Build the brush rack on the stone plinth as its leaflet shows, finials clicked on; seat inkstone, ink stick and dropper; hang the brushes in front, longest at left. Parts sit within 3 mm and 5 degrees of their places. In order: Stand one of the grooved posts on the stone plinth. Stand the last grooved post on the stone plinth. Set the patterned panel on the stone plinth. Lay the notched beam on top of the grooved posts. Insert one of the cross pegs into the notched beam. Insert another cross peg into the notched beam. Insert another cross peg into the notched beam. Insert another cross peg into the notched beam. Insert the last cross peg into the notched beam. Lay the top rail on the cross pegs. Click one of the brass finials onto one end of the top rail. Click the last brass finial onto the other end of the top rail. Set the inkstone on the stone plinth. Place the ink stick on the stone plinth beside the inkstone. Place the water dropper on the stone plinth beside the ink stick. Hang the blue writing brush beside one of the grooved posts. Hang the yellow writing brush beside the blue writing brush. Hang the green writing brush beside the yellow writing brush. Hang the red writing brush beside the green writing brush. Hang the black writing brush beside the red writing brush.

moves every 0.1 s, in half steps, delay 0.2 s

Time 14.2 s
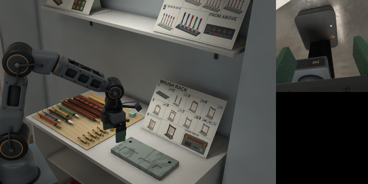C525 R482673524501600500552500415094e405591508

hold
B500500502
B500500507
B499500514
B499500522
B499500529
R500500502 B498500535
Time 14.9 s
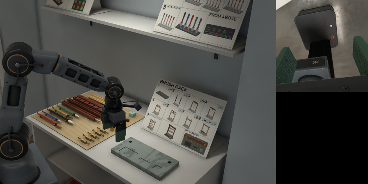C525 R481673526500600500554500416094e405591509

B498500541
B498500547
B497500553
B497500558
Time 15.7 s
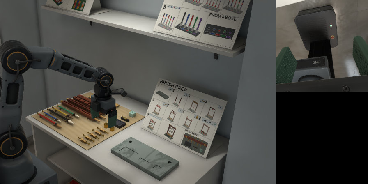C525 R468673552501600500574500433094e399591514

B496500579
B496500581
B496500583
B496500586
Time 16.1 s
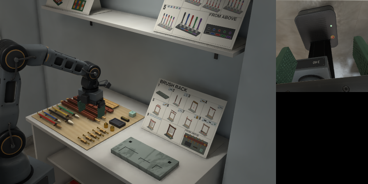C525 R450673571500600500589500454094e392591518

B496500588
B496500588
B496500586
B495500586
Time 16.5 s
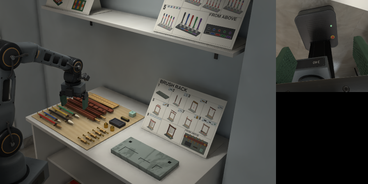C525 R431673585500600500597500474094e387591520

B495500585
B496500583
B496500581
B496500578
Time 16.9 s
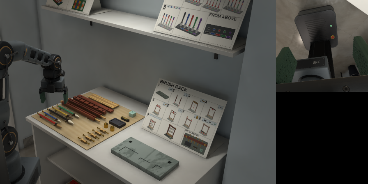C525 R406673594500600500600500499094e379591520

B496500574
B497500570
B497500565
B497500560
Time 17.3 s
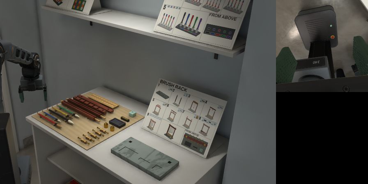C525 R381673597500600500597500522094e373591519

B497500554
B497500549
B497500542
R502500500 B498500536
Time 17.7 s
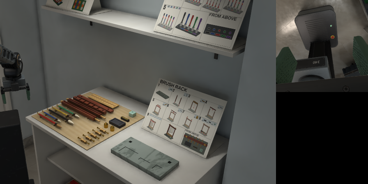C525 R360673595500600500591500541094e367591517

B499500530
B499500523
B499500516
R502498500 B499500509
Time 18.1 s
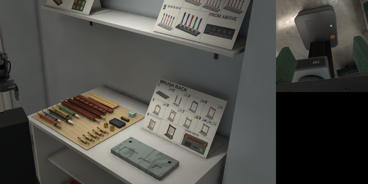C525 R351673592500600501587500550094e365591515

hold
hold
hold
hold
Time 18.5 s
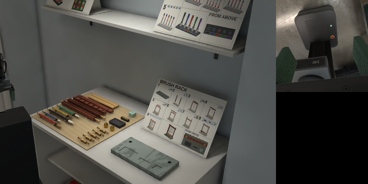C525 R348673591500600501585500553094e364591515

B502500496
B507500489
B513500478
B518499467
B524499456
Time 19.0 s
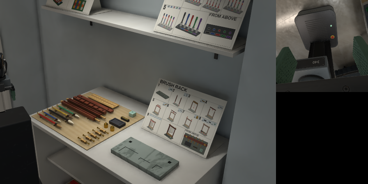C525 R348673592500600501586500552094e364591516

R502500502 B529499449
B533498442
B537498434
R502500500 B541497428
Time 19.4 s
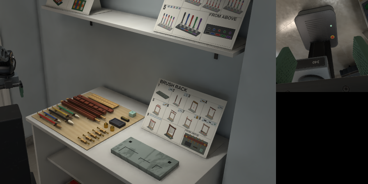C525 R357673605500600501592500540094e362591529

B543497425
B545496421
B547496419
B549496417
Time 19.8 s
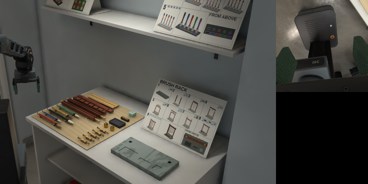C525 R373673620500600500598500522094e363591542

B548496419
B547496419
B546496422
B544496427
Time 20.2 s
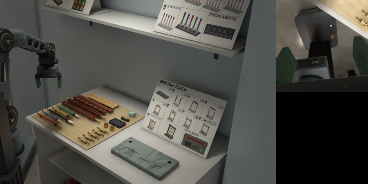C525 R396673635500600500600500498094e368591562

B542497431
B538497437
B533497444
B529498451
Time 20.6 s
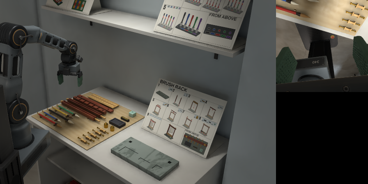C525 R421673644500600500597500475094e377591579

B524498461
B519499470
R498500500 B513499478
B508499486
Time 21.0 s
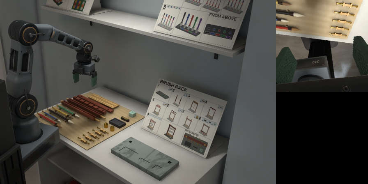C525 R438673646500600500592500461094e385591589

hold
hold
hold
hold
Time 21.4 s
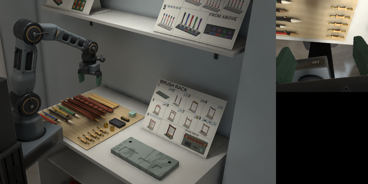C525 R443673647500600500590500457094e388591592

R497508507500494500460 B500500500
R492518513500486500460
R485534524500478500460
R483544533500470500460
